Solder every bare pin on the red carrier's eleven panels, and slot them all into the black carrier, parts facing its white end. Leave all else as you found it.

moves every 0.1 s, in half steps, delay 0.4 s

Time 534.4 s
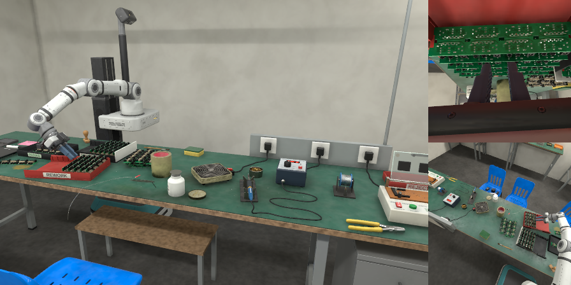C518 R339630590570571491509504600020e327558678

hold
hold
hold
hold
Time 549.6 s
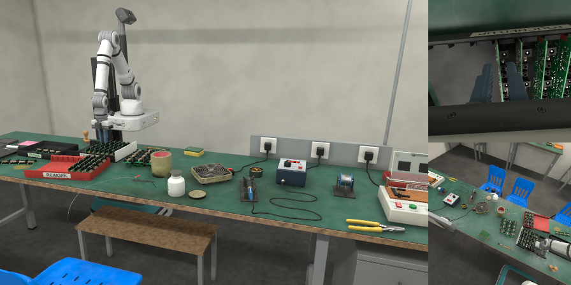C518 R344634670500600500596500470017e351493713

R499486452488468492500
R499494450486468492500
R501496452484468491500
R500496454484468491500
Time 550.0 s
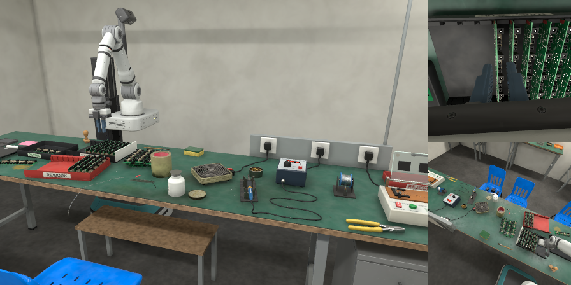C518 R344619666503600495598497480017e352486725

R501494452486466492500
R501494452486466492500
R500496454486468492500
R502496455486468490500
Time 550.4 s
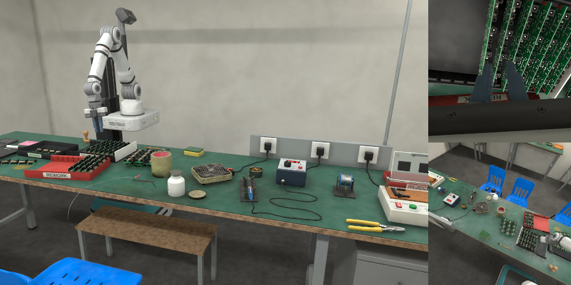C518 R345617656511598487599489504020e350488722

R500494454484468491500
R500494454484468491500
R502494455484468491500
R502496455486466492500
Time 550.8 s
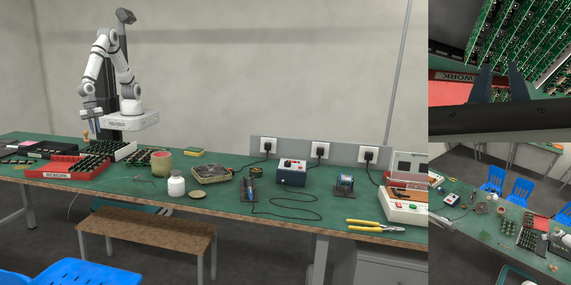C518 R345616646522596481594485529020e347491718

R500496456486466492500
R500494456484468491500
R502494455484468489500
R502496455486468492500
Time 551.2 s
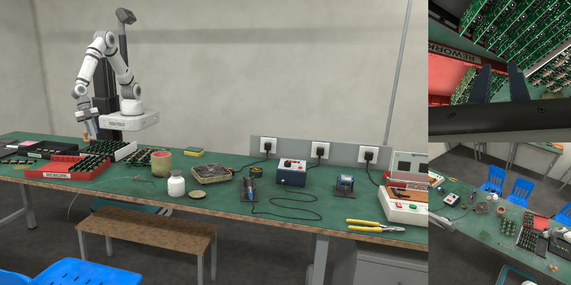C518 R345615636533591476583483553020e343495713

R501502452486468492500
R501504451486468492500
R500512446486468490500
R500518440484468491500
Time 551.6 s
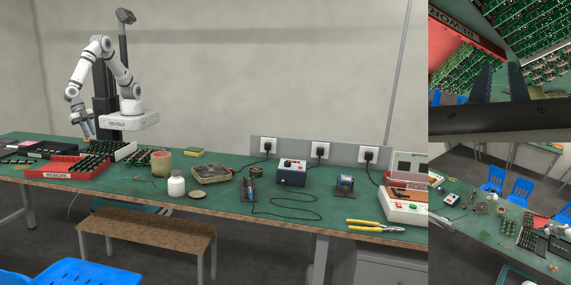C518 R346614627545586477567485573020e340501706

R500528434484468491500
R499536427484468491500
R499546421486470490500
R498552418486470492500
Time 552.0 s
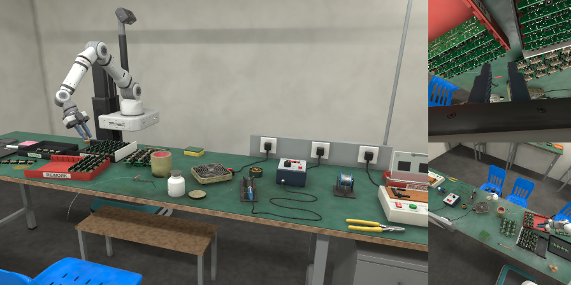C518 R346615616556580480546489588020e336511698

R498548431488474492500
R498536448489482495500
R500518471495492496500
R501506490
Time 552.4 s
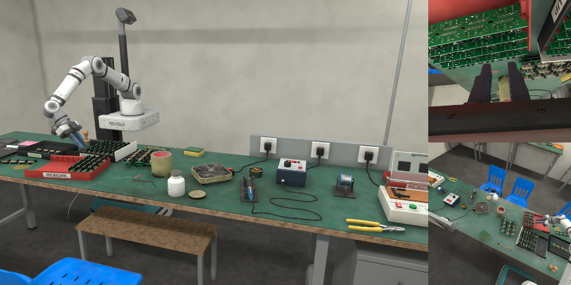C518 R346622600565574486523497597020e332532685

R501500498498500499500
hold
hold
hold
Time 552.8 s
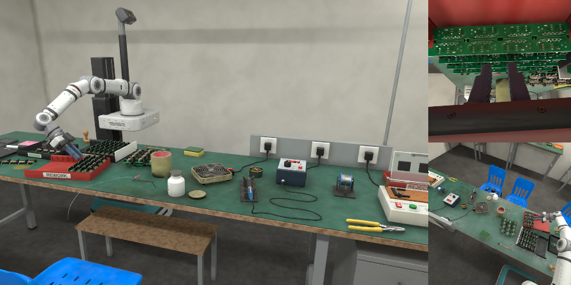C518 R346630589570571492508503600020e330556677

hold
hold
hold
hold
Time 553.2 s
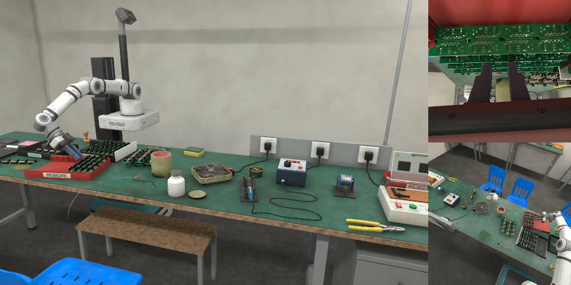C518 R346630589570571491508504600020e330556677

hold
hold
hold
hold
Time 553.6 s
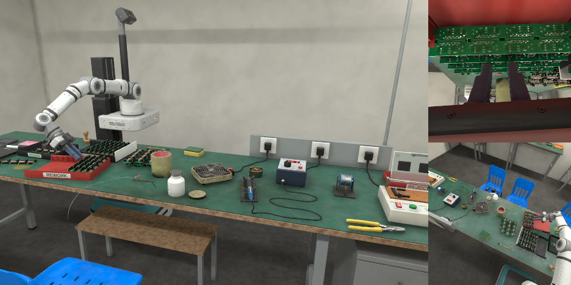C518 R346630589570571491508504600020e330556677

hold
hold
hold
hold
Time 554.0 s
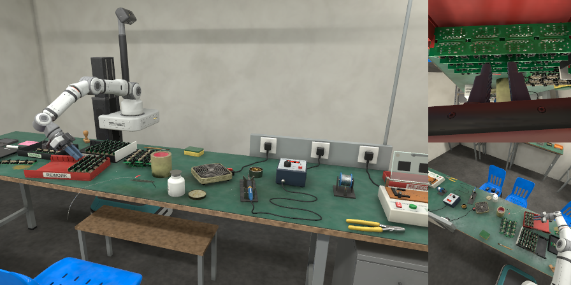C518 R346630589570571491508504600020e330556677

hold
hold
hold
hold
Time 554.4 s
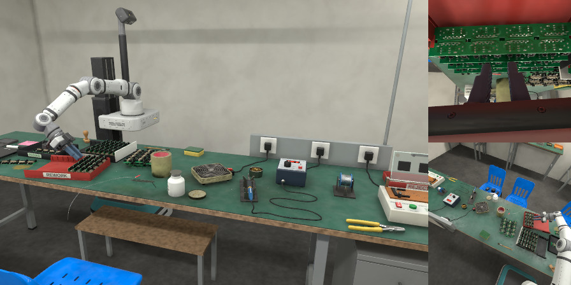C518 R346630589570571491508504600020e330556677

hold
hold
hold
hold
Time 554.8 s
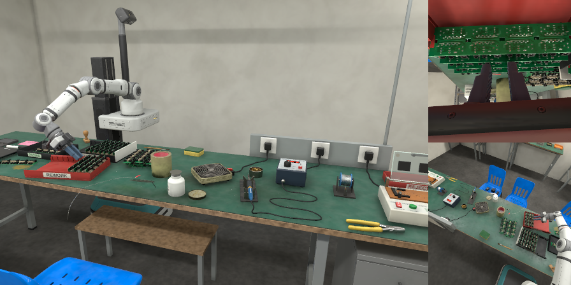C518 R346630589570571491508504600020e330556677

hold
hold
hold
R499500502505512504500
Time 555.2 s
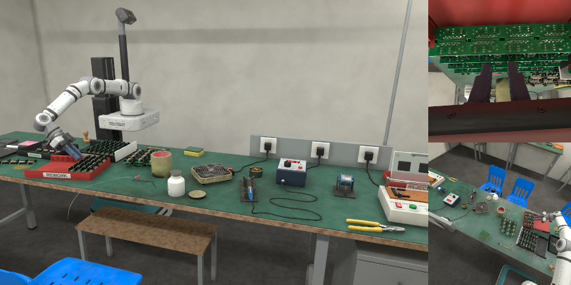C518 R346630589570571491508504600020e330556677

R500498506512524508500
R501496511514530510500
R501498511513532512500
R501500511516532511500
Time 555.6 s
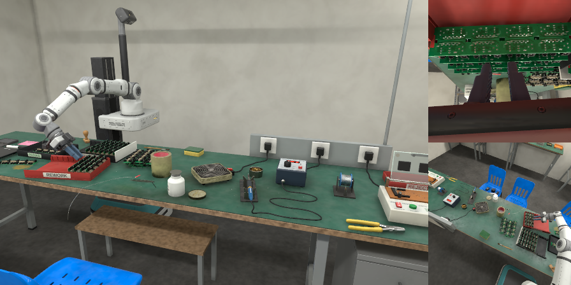C518 R346630589570571491508504600020e330556677

R502498509516532511500
R500500508515532513500
R499498510515532513500
R499498510514532510500
